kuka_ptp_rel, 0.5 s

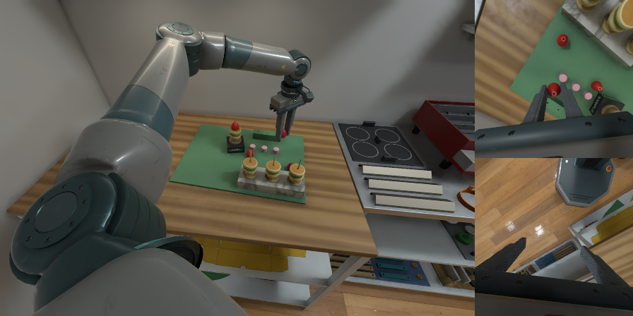R joints 83 47 -57 127 -76 115 -99, 462 -241 238, 0 0 -100, 0 100 0, 128. L joints 104 49 -115 82 -80 76 -70, 675 409 92, 1 1 -100, -98 18 -1, 31. Torso joints 672. Base. Head 47 44. Camera 112 61 580, 49 53 -70, 73 -68 0

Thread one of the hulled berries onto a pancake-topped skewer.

R: PTP_REL {A1 0.07, A2 -0.06, A3 0.01, A4 -0.11, A5 0.05, A6 0.06, A7 -0.02}
L: PTP_REL {A1 8.80, A2 10.95, A3 0.47, A4 23.84, A5 -1.57, A6 5.81, A7 -2.70}
L: GRIP(28.9)
